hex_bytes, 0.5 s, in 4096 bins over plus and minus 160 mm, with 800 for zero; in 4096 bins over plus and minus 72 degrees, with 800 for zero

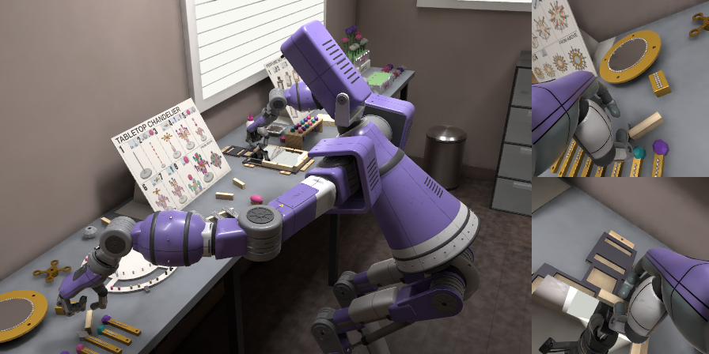R -53 807 1876, 8 99 -12, -85 13 50, 2, tips 18 34 106, 19 57 108, 7 44 65, -10 43 57. L -423 769 890, 0 100 0, 98 0 17, 11, tips 17 -29 106, 18 -65 108, 7 -44 74, -10 -40 66. Base. Camera 827, -1 45 89, 100 3 0

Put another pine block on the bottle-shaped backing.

800800800800800800E1C8087B18077F28778078007F98408007F8833800800800800800800E28800800800800800800800800800800800800800800800
